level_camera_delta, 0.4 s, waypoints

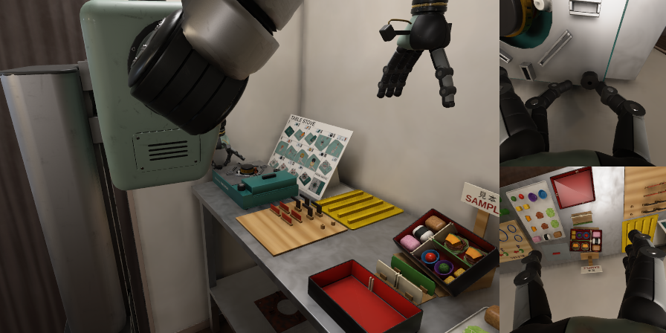R 334 98 669, 0 100 0, -34 0 94, 126, tips 0 -75 145, 23 74 147, 0 74 147, -23 74 147. L -144 489 1377, -1 99 17, -89 7 -45, 35, tips 0 29 146, 23 -103 129, 0 -24 146, -23 -101 130. Base. Camera 1432, -1 34 94, 100 3 0

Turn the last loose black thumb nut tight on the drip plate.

R500500502500500500500i500500500m500500500r500500500 L485501489500500500496t500496499m500500500r500498498 B500500500
